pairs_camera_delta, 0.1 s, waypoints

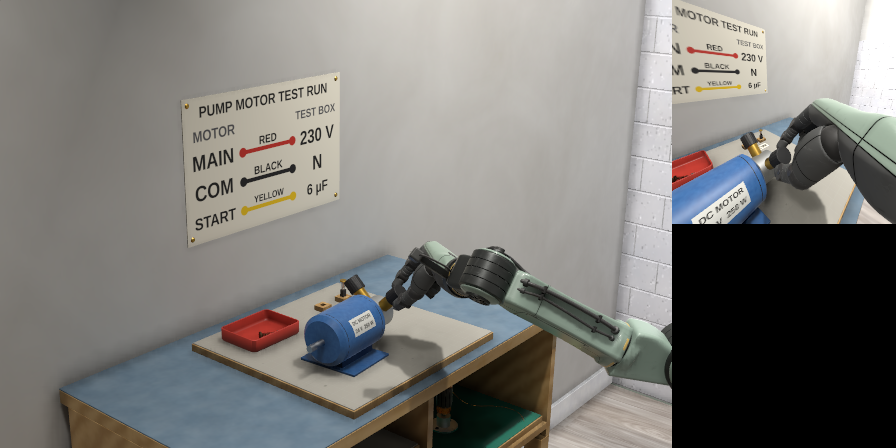R 111 118 1695, -57 55 62, 24 -61 76, 10, tips 13 35 148, 26 75 150, 8 53 90, -13 48 81. Base. Camera 751, 0 -95 -30

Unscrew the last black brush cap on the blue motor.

position x=+0 y=+1 z=+0 rotation rx=+0.0 ry=+0.0 rz=-0.1 grip=-10 thumb thumb_x=+0 thumb_y=+23 thumb_z=-4 index index_x=+3 index_y=-20 index_z=-6 middle middle_x=-1 middle_y=+0 middle_z=+0 ring ring_x=+0 ring_y=+0 ring_z=+0 | base forward=+0 left=+0 turn_left=+0.0
